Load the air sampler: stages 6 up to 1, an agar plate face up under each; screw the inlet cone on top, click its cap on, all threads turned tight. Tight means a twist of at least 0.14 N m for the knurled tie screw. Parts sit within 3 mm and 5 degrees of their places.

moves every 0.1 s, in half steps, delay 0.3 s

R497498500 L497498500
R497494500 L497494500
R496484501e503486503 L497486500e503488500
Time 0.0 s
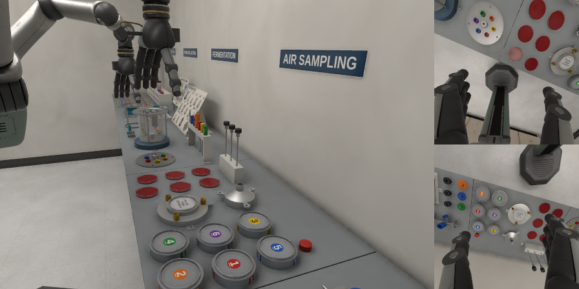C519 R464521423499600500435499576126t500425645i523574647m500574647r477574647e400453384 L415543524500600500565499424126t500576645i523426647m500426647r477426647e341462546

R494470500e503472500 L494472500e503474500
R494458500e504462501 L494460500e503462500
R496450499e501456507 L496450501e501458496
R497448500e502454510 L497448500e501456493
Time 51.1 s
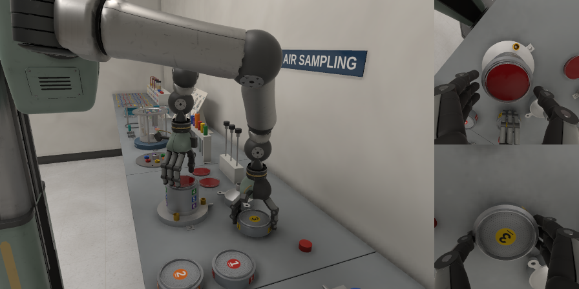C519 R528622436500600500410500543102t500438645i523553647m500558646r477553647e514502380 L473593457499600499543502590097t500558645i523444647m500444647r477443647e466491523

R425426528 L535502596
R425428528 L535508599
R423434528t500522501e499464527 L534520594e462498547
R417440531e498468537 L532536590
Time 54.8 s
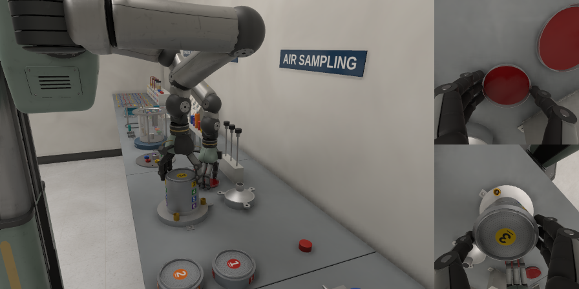C519 R471597457500600500410500543107t500435645i523555647m500560646r477555647e510490407 L494625512500600498543502590083t500551645i523454647m500450647r477454647e449504546

Rt500498500i500508499m500503500 Lt500486500i500506500m500509500r500506500
Rm500501500 Lt500497500i500500499m500499500r500501500
Lt500495500i500501500m500502500r500502500
R497490497 L499490499t500490500i500503500m500504500r500504500
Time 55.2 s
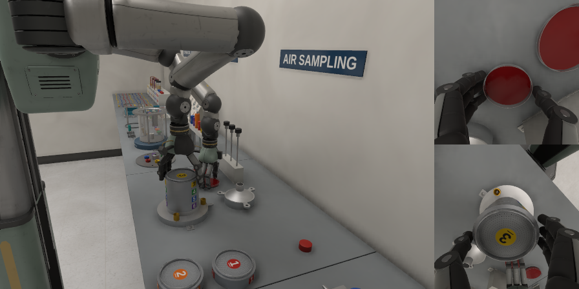C519 R471597457500600500410500543119t500430644i523564647m500567646r477564647e510490407 L494625512500600498543502590084t500553645i523456647m500451647r477457647e449504546

R497476497 L499476499t500487500i500506500m500506500r500506500
R501464490t500498500i500502500m500502500r500502499 L497454489
R501456476 L490432473i500507500m500508500r500507500
R501462450e512470456 L484418459
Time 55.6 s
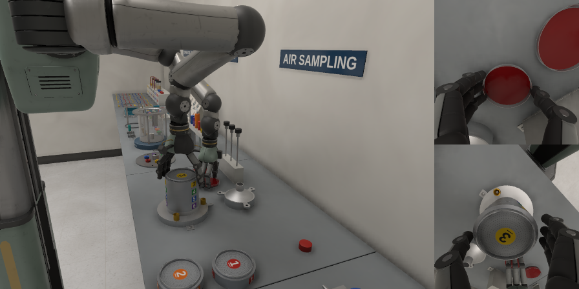C519 R471596457500600500409500542120t500430644i523568646m500568646r477568647e510490407 L494624512500600498543502590082t500551645i523456647m500451647r477457647e449504546

R505482421r500501500e518478430 L480414449r500507499e508452497
R512496402e519490412 L478412442
R514502399e514500405 L478414439
R524510409e510502401 L477418438
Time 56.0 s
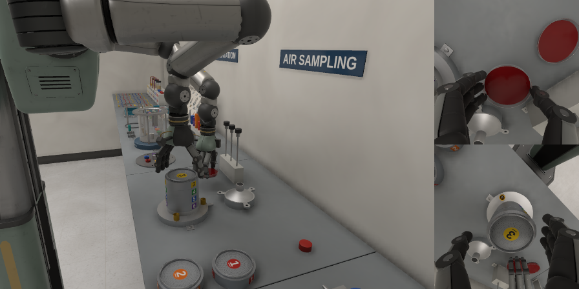C519 R471588449500600500409500543124t500428644i523570646m500570646r477570646e512484401 L492609506500600498543501590082t500551645i523457647m500452647r477457647e448497549

R539518423e503506402 L475424437
R543528427e497512405 L472440428
R540538422 L467464417
R533548412 L464482406
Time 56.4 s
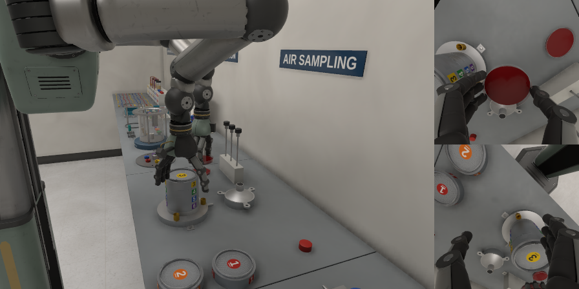C519 R476590429500600500410500543124t500428644i523570646m500570646r477570646e515483381 L487590492500600499543501590082t500551645i523457647m500452647r477457647e450486548

R520556402e470552376 L462494401
R507556398e452566366 L464502408
R496556393e436558368 L467506420
R482552398e427548383 L474506441
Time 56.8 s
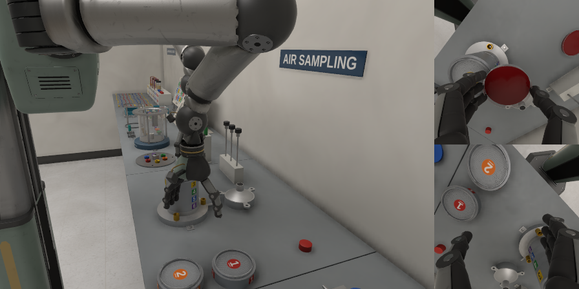C519 R484599411500600500410500543124t500428644i523570646m500570646r477570646e513487358 L480584474500600499543501590082t500551645i523457647m500452647r477457647e457482539

R466546411499498499500e431534407 L483504466499500501500
R464534437e447520440 L490502487
R473520465e464512462
R484508485e480506480
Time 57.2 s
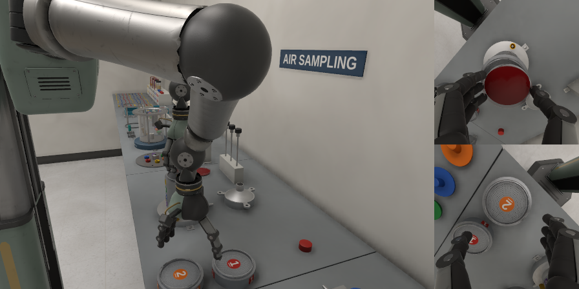C519 R483612388500600500410500543124t500428644i523570646m500570646r477570646e500500329 L474585457499600499543501590082t500551645i523457647m500452647r477457647e465485525

Re493502496
hold
hold
hold
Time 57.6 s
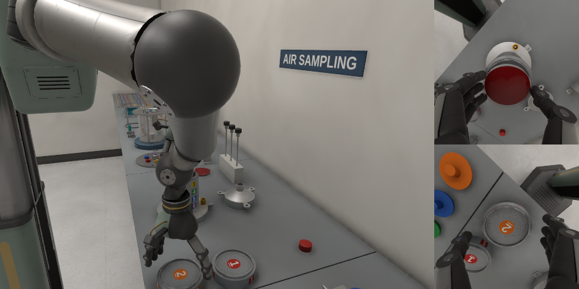C519 R478616381500600500409500542124t500428644i523570646m500570646r477570646e491503319 L473585457499600498543502590082t500551645i523457647m500452647r477457647e466486524

hold
hold
R499498504 L496498504
hold
R497498503
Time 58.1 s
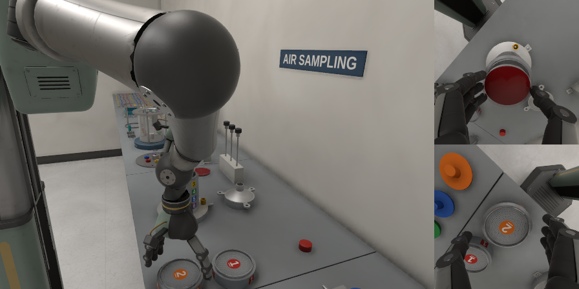C519 R478616381500600500409500542124t500428644i523570646m500570646r477570646e491503319 L473585456499600498543502590082t500551645i523457647m500452647r477457647e466486524

hold
hold
R497510500 L499508501
R499522501 L497516503
R499532501 L497520503
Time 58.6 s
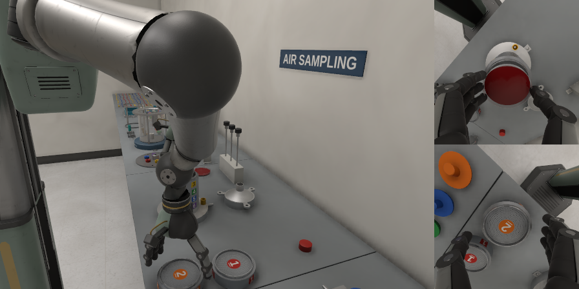C519 R478616381500600500409500542124t500428644i523570646m500570646r477570646e491503320 L473585457499600498543502590082t500551645i523457647m500452647r477457647e466486525

R497538503t500503500i500497500m500498500r500498500 L497518503t500491500i500504500m500505500r500505500
R497530503t500507500i500494500m500494500r500494500 L499514501t500497500i500501500m500502500r500502500
R497514500t500510500i500491500m500491500r500491500 L497508500t500501500i500499500m500499500r500499500
R497504500t500511500i500490500m500490500r500490500
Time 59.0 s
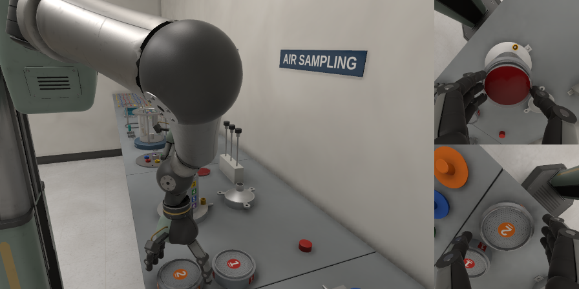C519 R478620382500600500409500542124t500428644i523570646m500570646r477570646e492505321 L473588457499600498543502590082t500551645i523457647m500452647r477457647e466488524

R497500500t500509500i500490500m500489500r500489500 Lt500501500i500499500m500499500r500499500
Rt500497501i500495500m500499500r500495500 Li500499500m500499500r500499500
Rt500494500i500495500r500495500 Lt500503500i500496500m500496500r500496500
Rt500506502i500497501m500495501r500497501 Lt500506500i500490500m500492500r500490500
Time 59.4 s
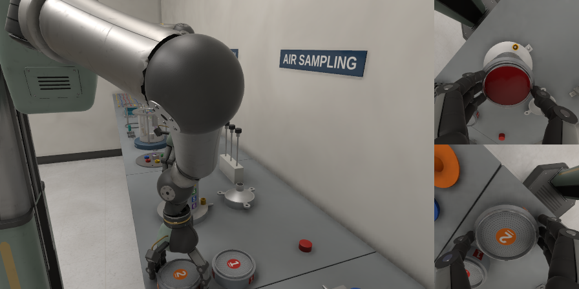C519 R478625382500600500409500542106t500437645i523561646m500561646r477561646e493508322 L473590457499600499543502590084t500553645i523456647m500451647r477456646e466489524

Rt500517502i500492501m500489501r500492501 Lt500509500i500487500m500491500r500485500
Rt500526502i500489501m500486501r500489501 Lt500505500i500491500m500495500r500490500
Rt500523502i500488501r500488501 Lt500501500m500499500r500496500
R497496500t500525501i500485500m500483501r500485500 L499496501t500498500m500501500
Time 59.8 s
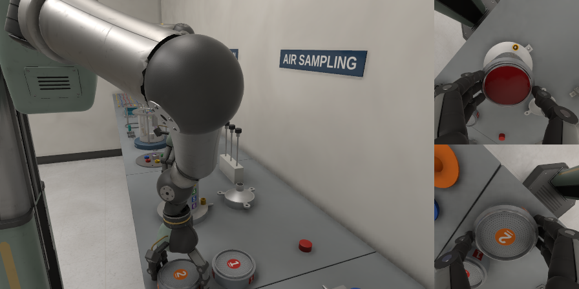C519 R478625382500600500409500542107t500434645i523554647m500559646r477555647e492508322 L473591457499600498543502590091t500555645i523452647m500447647r477452647e466489524

R497484500 L499484501
R501464504r500486500 L499470504t500501500i500499500r500499500
R521438515m500484501 L499460516t500502500i500498500m500499500
R543416533 L500458534e485448527
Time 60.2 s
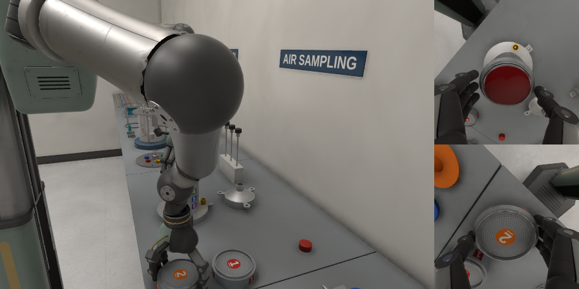C519 R478625382500600500409500542102t500438645i523553647m500558647r477554647e492507322 L473590457499600499543502590098t500559645i523443647m500442647r477443647e466489524

R542416566 L505472564r500499500e472440543
R531426597 L510490590e458464563
R513432613e572476612 L511500603e447488574
R497432615t500524501i500487500m500485501r500488500e564470618 L511504606e443500573
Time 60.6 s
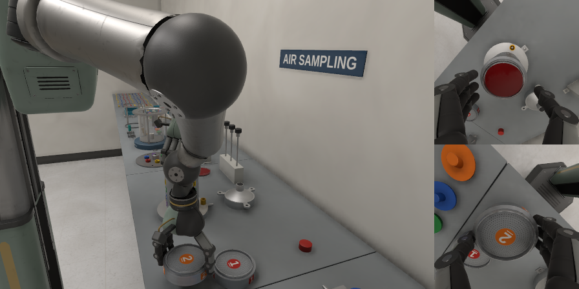C519 R483613385500600501409500542102t500438645i523553647m500558647r477553647e494502322 L474583460499600498543502590099t500559645i523442647m500442647r477442647e464482528

R484432608500502500500e554452622 L510514602e443518570
R473434596e542440623 L508524595e447522560
R463438587e527430621 L507536590e455522546
R456444580e515440613 L510548588e461526537
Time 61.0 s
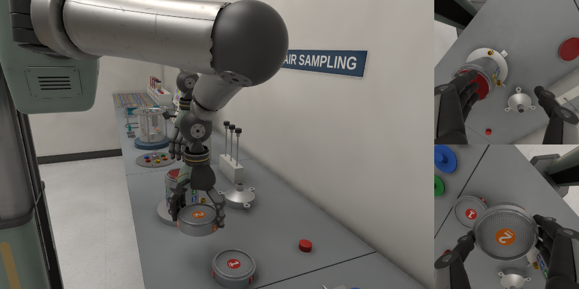C519 R487597407500600500409500542102t500438645i523553647m500558647r477553647e508496344 L477582482499600498543502590100t500560645i523442647m500442647r477442647e453477544

R450460571t500523501i500488500e505458603 L509556585e468528530
R446476567e497462606 L508560583
R458490577m500486501e491478603 L508562581
R476498591t500522502e487496596 L509562579
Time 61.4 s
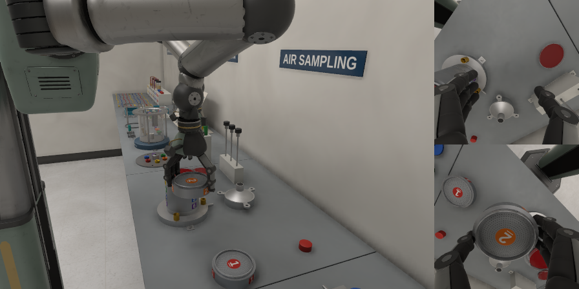C519 R480584427500600499410501543102t500438645i523553647m500558647r477553647e515483371 L479590502499600498543502590100t500560645i523442647m500442647r477442647e442482555

R484504591501500501500e484506582 L509562579e480538512
R490506576e484508565 L509560576e482540510
R492504551 L506554568e485540507
R496500527 L506542556e483540506
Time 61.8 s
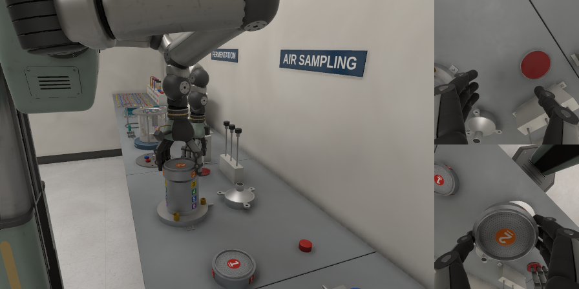C519 R472582444500600499410501543102t500438645i523553647m500558647r477553647e513478395 L482604521498600498543503590100t500560645i523442647m500442647r477442647e436489560

R499500507 L503528537e490532502
L502514518
hold
hold
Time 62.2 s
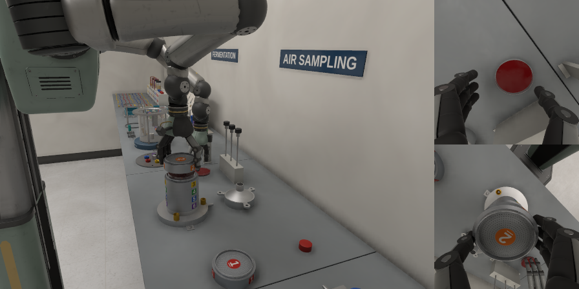C519 R470583457500600499410500543102t500437645i523553647m500558647r477553647e510479406 L484616537499600498543503590100t500560645i523442647m500442647r477442647e432498562

hold
L499498499
hold
Rt500521502i500489500r500489500
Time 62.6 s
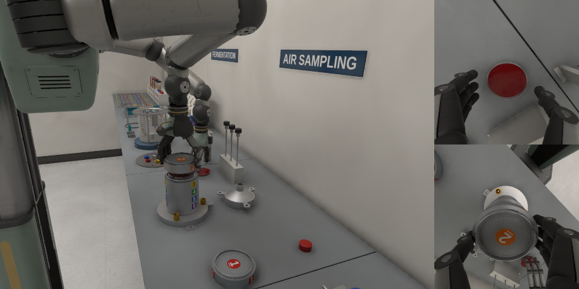C519 R470583457500600500410500543102t500437645i523553647m500558647r477553647e510479406 L484619540499600498543502590100t500560645i523442647m500442647r477442647e431499562

R499498496
R499498493 L500496494
hold
L501498496
R500498497 L500498497
hold
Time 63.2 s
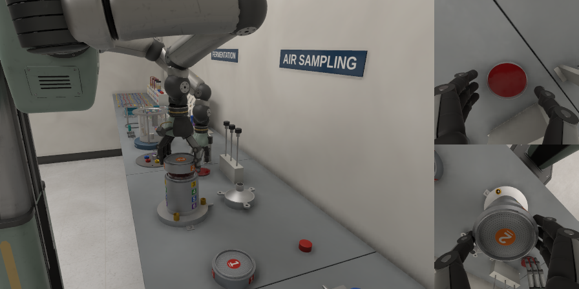C519 R470583457500600500410500543103t500437645i523553647m500558647r477553647e510479406 L484618539499600498543502590100t500560645i523442647m500442647r477442647e431499562

R500502497 L497500497
R500512497 L499508496
R501522496 L499516496
R500528497 L500522494
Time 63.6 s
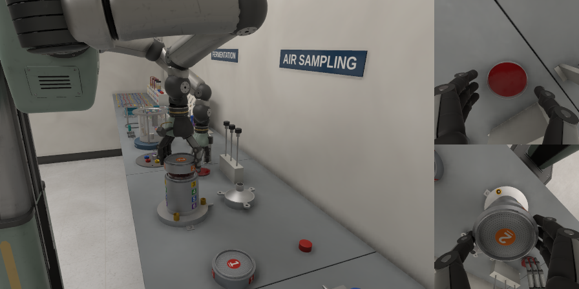C519 R470583457500600500410500543103t500437645i523553647m500558647r477553647e511479405 L484619539499600498543502590100t500560645i523442647m500442647r477442647e431499562

R500526497t500513502i500494501m500492501r500494501 L500524494t500497500i500502500m500502500r500502500
R497516497t500502500i500499500m500499500r500499500 L499516496t500493500i500505500m500506500r500506500
R499508496t500499500i500501500m500501500r500501500 L497508497t500490500i500508500m500509500r500509500
Lt500490500i500510500m500511500r500511500
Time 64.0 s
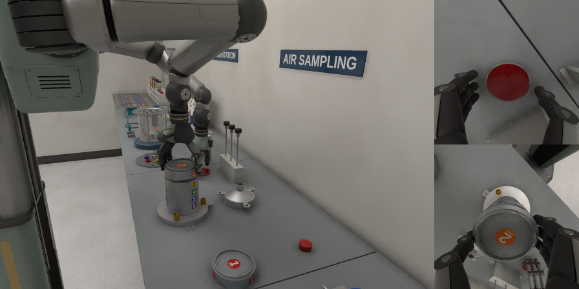C519 R471589457500600500410500543103t500437645i523553647m500558647r477553647e511483406 L484623539499600498543502590100t500560645i523442647m500442647r477442647e432502561

Rt500499500i500501500m500501500r500501500 Li500511500m500511500r500511500
Ri500501500m500501500r500501500 Lt500502500i500504500m500499500r500505500
Rt500497500i500504500m500504500r500504500 Lt500507500i500504500m500499500r500505500
Rt500494500i500510500m500507500r500510500 Lt500502500i500500499m500501500r500501500
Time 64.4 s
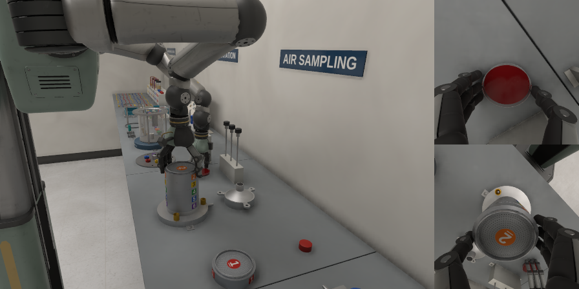C519 R471591457500600500410500543107t500435644i523555647m500559646r477555647e511485406 L484625539499600498543502590084t500551645i523451647m500450647r477452647e433503560

Ri500512500m500509500r500511500 L499498499t500494500i500503500m500505500r500503500
Rt500498501m500505500 Lt500488500i500505500m500508500r500505500
Rm500501500 Lt500495500i500502500m500501500r500501500
Ri500501500 Lt500495500m500502500r500501500
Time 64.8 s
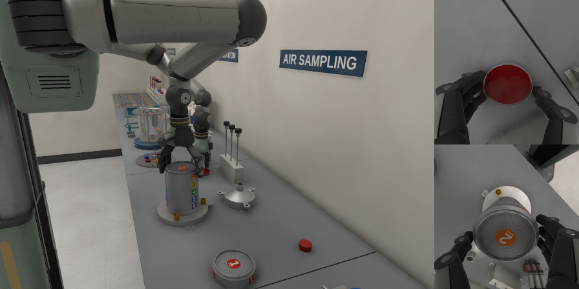C519 R471591456500600500410500543116t500431644i523561647m500565646r477562647e511485406 L484625539499600498543502590087t500555645i523455647m500450647r477457647e433503560

R497492497 L499492499t500492500i500503500m500504500r500503500
R497478497 L500480497t500487500i500506500m500507500r500505500
R503460491t500498500i500502500m500502500r500502500 L498462487t500488500
R511442477 L494442469t500488499i500507499m500508500r500506499
R522432457r500502500 L492430448
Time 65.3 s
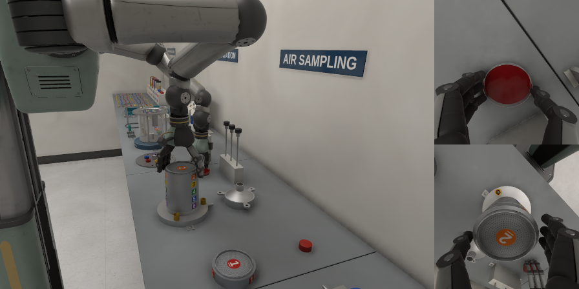C519 R471590456500600500410500543119t500430645i523568647m500568646r477567647e511484406 L484625539499600498543502590083t500552645i523456647m500451647r477457647e433503560

R535432436 L491428432t500488500i500507500e510466498
R543438422e507448398 L491430424e518466493
R546442419e495430397 L491432421e522470488
R546444419e486434394 L489432420e525472486
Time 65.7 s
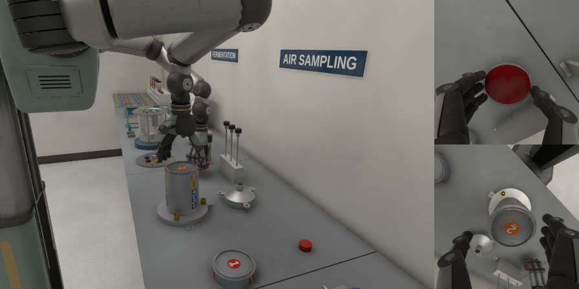C519 R474579452500600500410500543123t500429645i523570647m500570646r477569647e512476398 L484613533499600498543502590082t500551645i523456646m500452647r477458646e431498562

R544450417e483458386 L489432422
R548458413500502500500e476478381 L488434424
R553468409 L489432422
R553480406 L489436420
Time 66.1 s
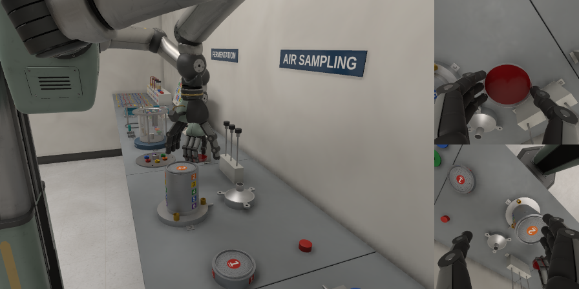C519 R484566435500600500410500543124t500428645i523570647m500570646r477570647e512463375 L482598516499600498543502590082t500551645i523456647m500452647r477458646e435490560

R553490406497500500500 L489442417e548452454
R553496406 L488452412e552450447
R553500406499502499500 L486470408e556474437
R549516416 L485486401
